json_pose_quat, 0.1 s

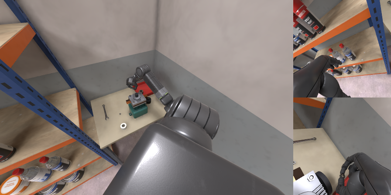R 436 -502 186, 0 1 -100, 100 -8 0, 2, tips 18 34 106, 20 56 109, 6 45 62, -10 42 56, -22 42 51. L 330 198 143, 0 0 -100, -100 8 0, 96, tips 15 12 123, 21 -106 124, 4 -106 125, -13 -107 122, -28 -104 102. Base. Head -58 47. Camera 32 -70 715, 36 -57 -74, -85 -53 0
{"right": {"position": [0.436, -0.502, 0.186], "rotation": [0.005, -0.733, -0.680, -0.002], "gripper": 0.002, "thumb": [0.018, 0.034, 0.106], "index": [0.020, 0.056, 0.109], "middle": [0.006, 0.045, 0.062], "ring": [-0.010, 0.042, 0.056], "little": [-0.022, 0.042, 0.051]}, "left": {"position": [0.330, 0.198, 0.143], "rotation": [0.001, -0.677, 0.736, -0.001], "gripper": 0.096, "thumb": [0.015, 0.012, 0.123], "index": [0.021, -0.106, 0.124], "middle": [0.004, -0.106, 0.125], "ring": [-0.013, -0.107, 0.122], "little": [-0.028, -0.104, 0.102]}, "base": [0.000, 0.000, 0.000], "head": [-1.013, 0.827]}

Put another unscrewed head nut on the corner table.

{"right": {"position": [0.479, -0.470, 0.159], "rotation": [0.000, -0.748, -0.664, -0.001], "gripper": 0.000, "thumb": [0.018, 0.037, 0.104], "index": [0.021, 0.047, 0.104], "ring": [-0.011, 0.042, 0.056], "little": [-0.021, 0.041, 0.051]}, "left": {"position": [0.330, 0.198, 0.142]}, "head": [-1.012, 0.826]}
